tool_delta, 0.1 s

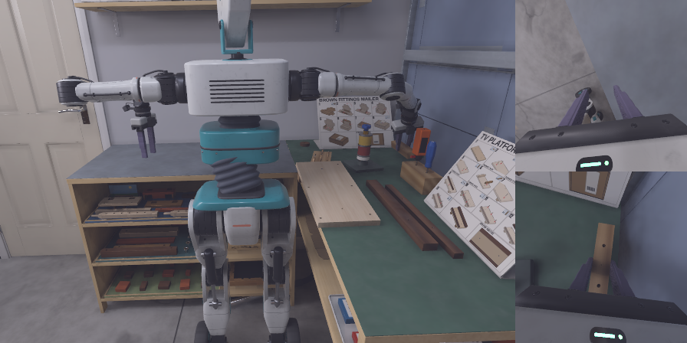R 706 473 1512, 17 88 45, 98 -18 -2, 40. L -492 430 1361, 0 100 0, 21 0 98, 60. Base. Camera 542, -1 36 93, 100 2 0

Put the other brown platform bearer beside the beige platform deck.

R545473484500500500490 L500500492500500500500 B500500500
